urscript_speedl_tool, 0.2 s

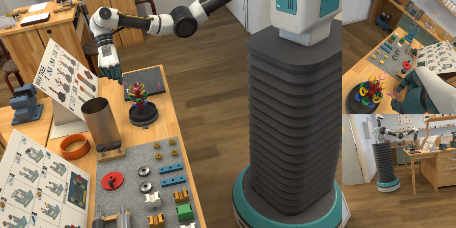R -299 615 1059, 6 100 -1, 14 -2 -99, 7, tips 16 32 124, 15 63 125, 7 44 67, -10 41 60, -21 41 54. Base. Camera 1657, -10 60 79, 99 16 0

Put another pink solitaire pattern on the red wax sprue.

speedl(in_tool([0.017, 0.028, 0.033, 0.05, 0.09, -0.04]), a=5)
rq_move(255)
set_thumb([0.000, 0.000, 0.000])
set_index([0.000, 0.000, 0.000])
set_middle([0.000, 0.000, 0.000])
set_ring([0.000, 0.000, 0.000])
set_little([0.000, 0.000, 0.000])
set_base([0.000, 0.000, 0.00])
